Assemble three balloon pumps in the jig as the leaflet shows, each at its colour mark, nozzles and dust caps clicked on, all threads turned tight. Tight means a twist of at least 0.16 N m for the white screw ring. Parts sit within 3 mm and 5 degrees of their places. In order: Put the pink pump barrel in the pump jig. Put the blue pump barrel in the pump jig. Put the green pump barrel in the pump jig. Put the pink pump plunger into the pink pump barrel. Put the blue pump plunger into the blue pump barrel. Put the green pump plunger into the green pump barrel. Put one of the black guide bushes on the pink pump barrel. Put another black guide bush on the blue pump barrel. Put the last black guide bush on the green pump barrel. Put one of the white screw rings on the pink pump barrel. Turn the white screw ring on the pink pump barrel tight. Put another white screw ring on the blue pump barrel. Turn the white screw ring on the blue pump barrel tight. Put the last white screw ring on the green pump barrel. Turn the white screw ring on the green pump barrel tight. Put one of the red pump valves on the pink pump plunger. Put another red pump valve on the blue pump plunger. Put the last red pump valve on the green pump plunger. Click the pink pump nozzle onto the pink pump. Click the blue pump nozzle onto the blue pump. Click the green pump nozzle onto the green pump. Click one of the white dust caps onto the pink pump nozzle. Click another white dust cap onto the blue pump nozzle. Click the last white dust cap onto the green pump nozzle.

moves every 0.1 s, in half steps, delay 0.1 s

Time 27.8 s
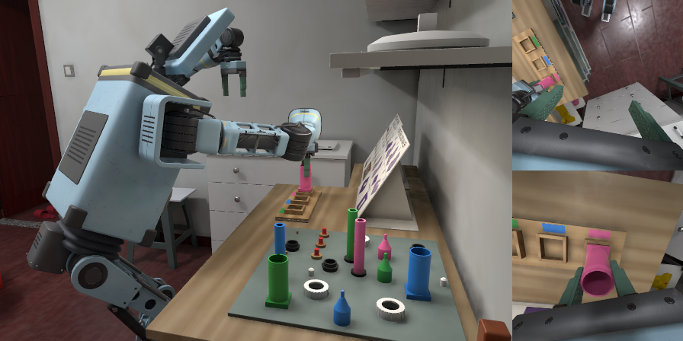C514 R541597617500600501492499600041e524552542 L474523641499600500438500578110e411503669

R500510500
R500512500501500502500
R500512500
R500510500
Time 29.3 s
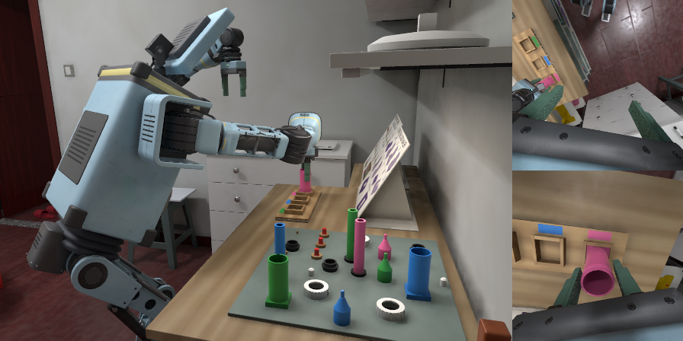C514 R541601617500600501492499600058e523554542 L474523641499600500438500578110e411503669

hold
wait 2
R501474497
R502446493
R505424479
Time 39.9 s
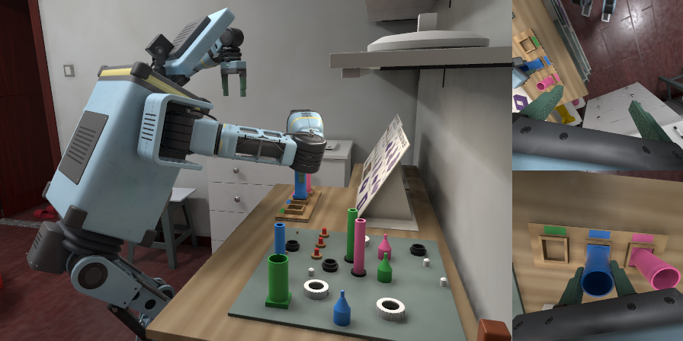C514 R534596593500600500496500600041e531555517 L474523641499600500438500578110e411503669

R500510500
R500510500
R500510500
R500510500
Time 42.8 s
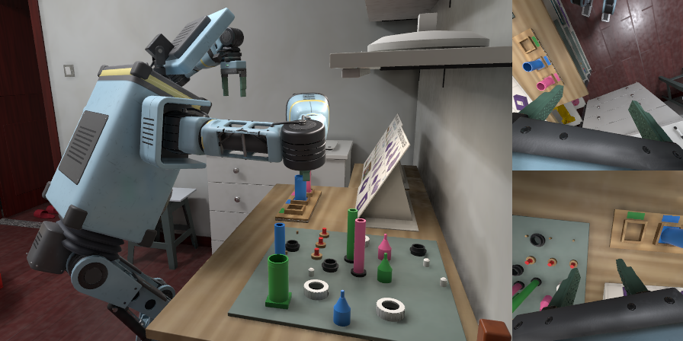C514 R532579539501600501496499600061e524541466 L474523641499600500438500579110e411503669

R490498390
R489498393
R487498394
R484498392
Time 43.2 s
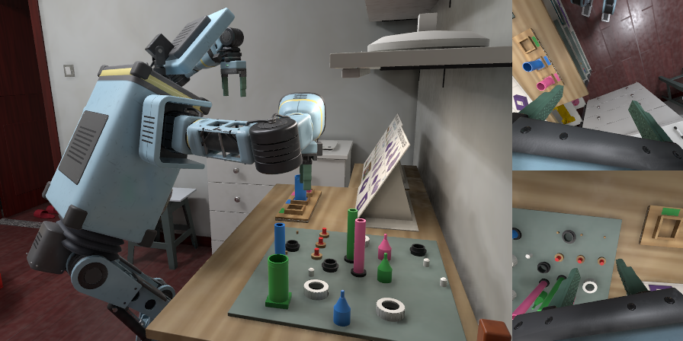C514 R530579515500600500496500600061e509537445 L474523641499600500438500579110e411503669

R482498393
R481500394
R479500395
R474500394e389488461
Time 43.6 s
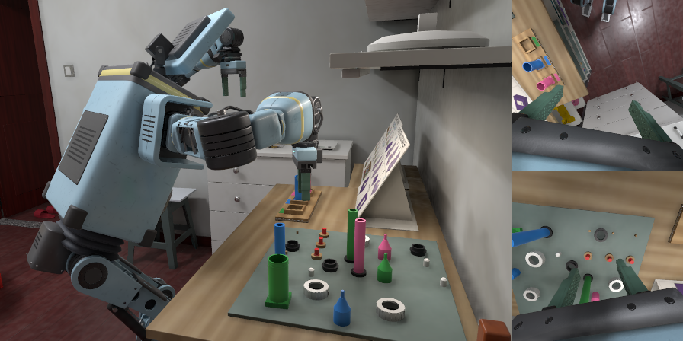C514 R527579492501600500496500600061e486531430 L474523641499600500438500579110e411503669

R471502396e393494473
R469502396e394492481
R467502397e397496488
R465504398e402500495
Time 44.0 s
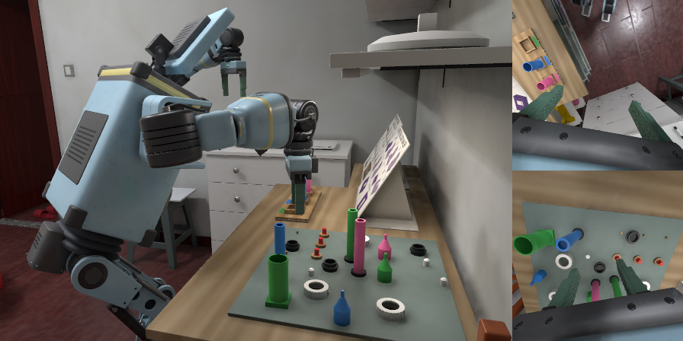C514 R521579469501600500496500600061e462528422 L474523641499600500438500579110e411503669

R463504398e410504500
R461508399e419504506
R463518403e428508508
R466528410e437512509
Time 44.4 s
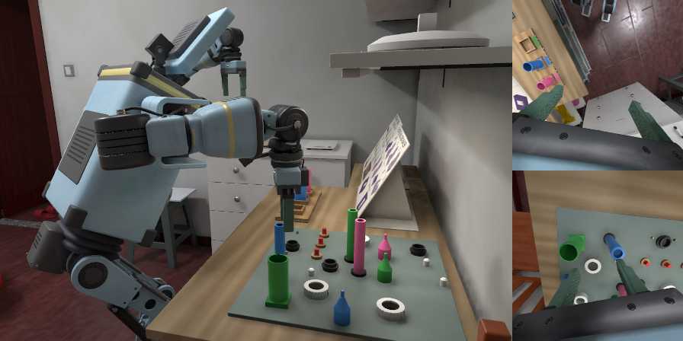C514 R513581447501600500496500600061e442529422 L474523641499600500438500579110e411503669

R476536437
R486540465
R495526487
R499510496
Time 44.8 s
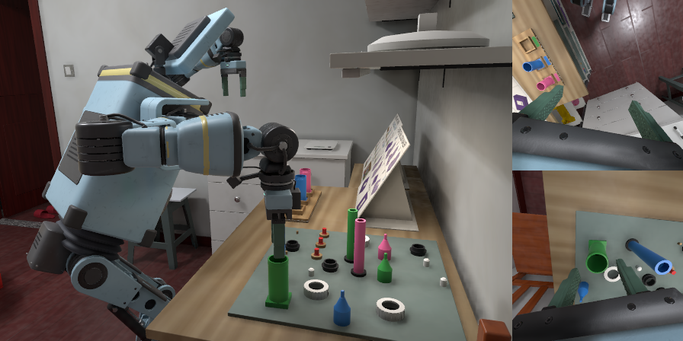C514 R509589435500600500496500600061e432532423 L474523641499600500438500578110e411503669

hold
hold
R503516501
R503536501
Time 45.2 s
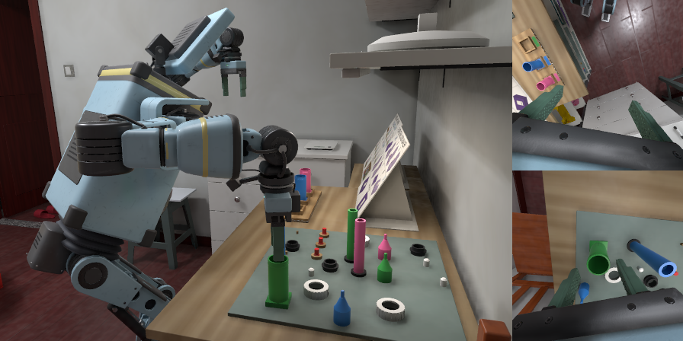C514 R509590435501600500496500600061e432532423 L474523641499600500438500578110e411503669

R501548502e504520499
R500550500
R500542500
R500530500
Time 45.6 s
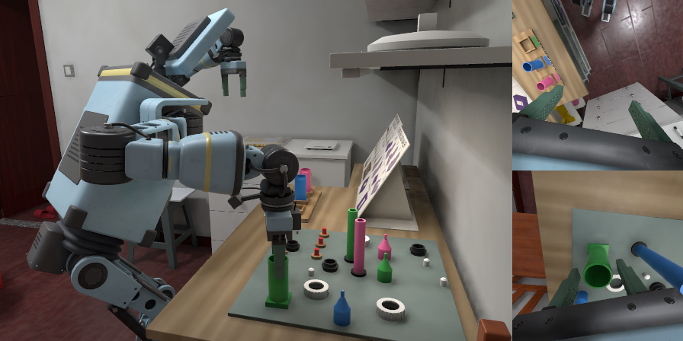C514 R509600435500600500496500600061e433535423 L474523641499600500438500579110e411503669

R501516502
hold
hold
R500500500502500499460
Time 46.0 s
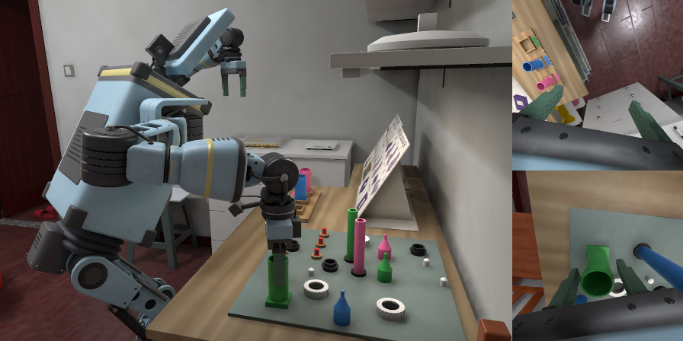C514 R509603435501600500496500600061e433536423 L474523641499600500438500579110e411503669

R499500498502500499460
R499500498500500500460
R500500500500500500460
hold
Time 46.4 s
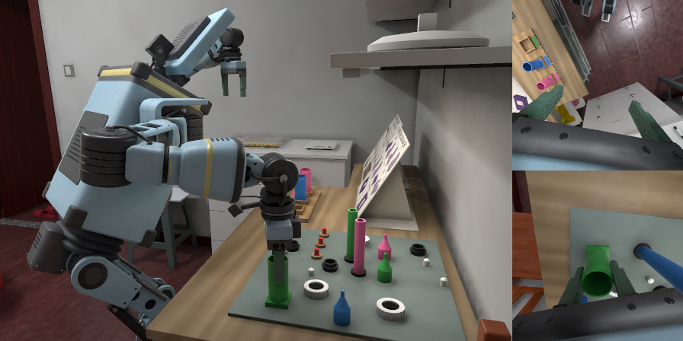C514 R509603435501600501496499600041e433536423 L474523641499600500438500579110e411503669

hold
R505478507
R515458516e514492497
R536456538500502500500e542494492
R555468558e567496489
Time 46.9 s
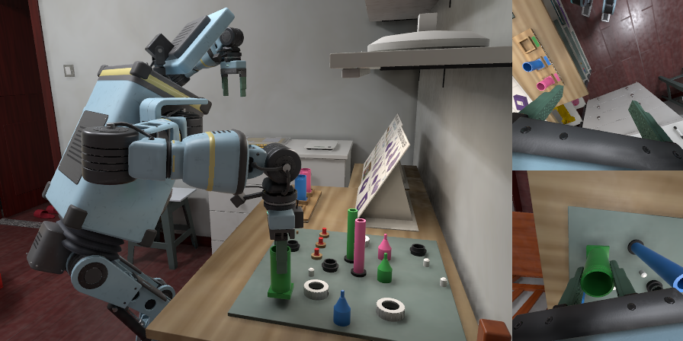C514 R511597437501600501496499600041e434535423 L474523641499600500438500579110e411503669

R563482574e584498491
R561492581e593500496
R555496586500502500500e592502501
R548496591e590504506
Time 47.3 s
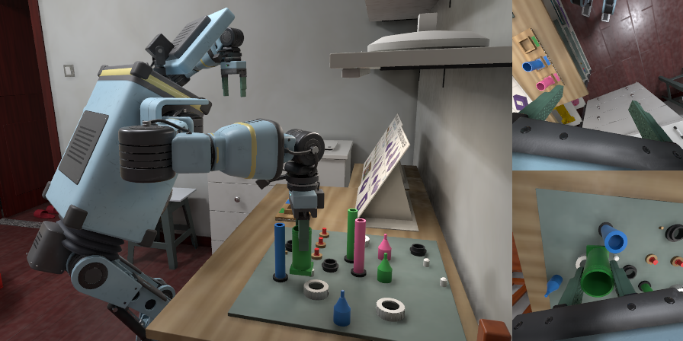C514 R524594454500600500497500600041e451534421 L474523641499600500438500578110e411503669

R539496596e588504511
R530498600e588504517
R521498599500502500500e583502520
R515498601e585508525
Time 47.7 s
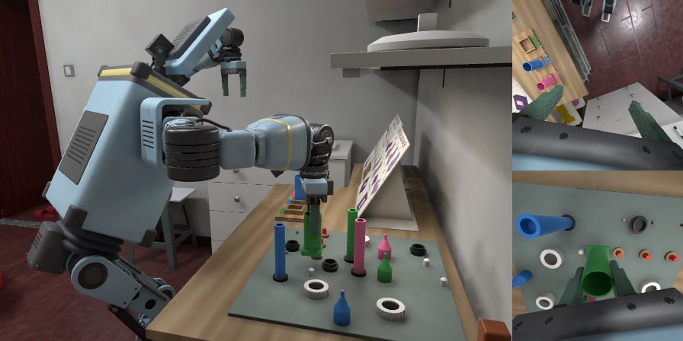C514 R531593475500600500498500600041e471535424 L474523641499600500438500578110e411503669

R510498603
R508498604
R501500603
R499498603
